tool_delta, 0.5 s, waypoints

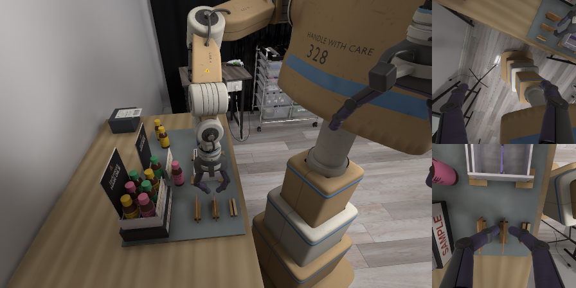R -31 521 422, 1 100 2, 100 -1 8, 15, tips 0 -16 146, 0 15 147. L 234 215 246, 0 100 0, -47 0 88, 126, tips 0 75 146, 0 -74 147. Base. Camera 591, -3 63 78, 100 4 0

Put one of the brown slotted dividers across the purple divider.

R479502508501499500501t500500500i500500500 B500500500
